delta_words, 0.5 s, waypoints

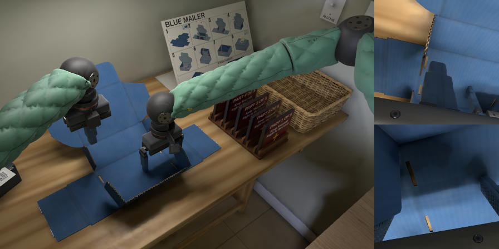R -28 736 637, 0 100 0, -78 0 -62, 110. L -221 629 610, 1 100 0, 78 0 62, 0. Base. Camera 751, 5 67 74, 100 -7 0

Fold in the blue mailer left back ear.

R right 1 down 14 near 1 tipaway 0 L left 45 down 39 away 22 tipaway 7 tipleft 6 B500500500
